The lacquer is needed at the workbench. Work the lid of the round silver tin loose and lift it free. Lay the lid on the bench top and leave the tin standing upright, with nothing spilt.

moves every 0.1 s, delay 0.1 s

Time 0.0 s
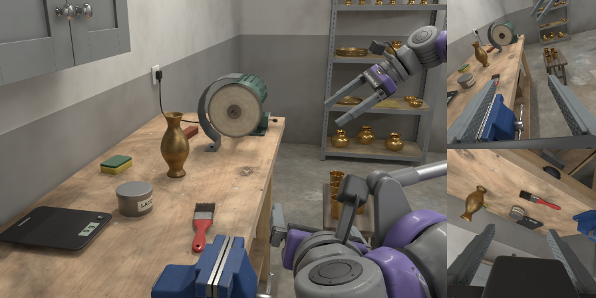C520 R564563488423563509508524403080e673552406 L530569376508520598598517488080e622548351

hold
R500498500 L500498500
R500493500e501494500 L500493500e500493500
R500487500e501486500 L500486500e500486500
R500481500e502481501 L500481500e500480500
R499476500e500480501 L500477500e500479500
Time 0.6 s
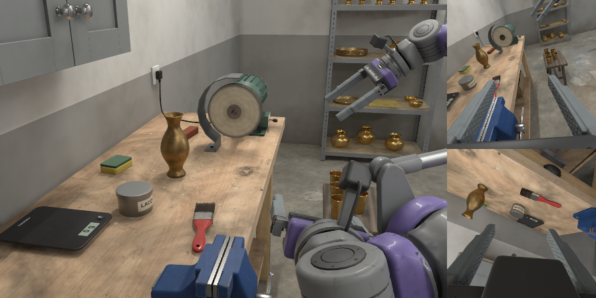C520 R564559488423563509508524403080e673549406 L530565376508520598598517488080e622546351

R499473500e499480502 L500473500e500480500
R500477500e499481501 L499477500e500481500
R500480500e500482499 L499480500e500480500
R500480500e500481499 L500480500e500480500
R499479500e500481499 L500479501e500479501
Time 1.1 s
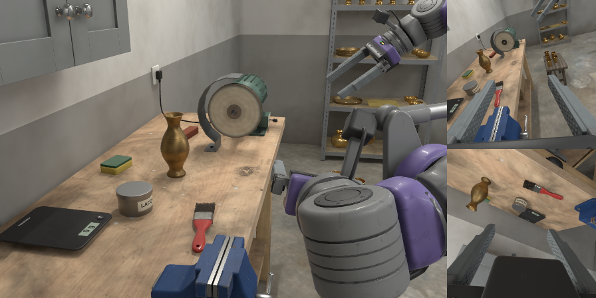C520 R564546488423563509508524403080e673538407 L530552376508520598598517488080e622535351

R500480500e500481499 L500480501e500479501
R500481500e500481498 L499480500e499478501
R500479500e499480499 L499479499e499477501
R499479500500500501500e499480498 L499479500500500501500e500476501
R499479501e499480498 L500479500e500475501
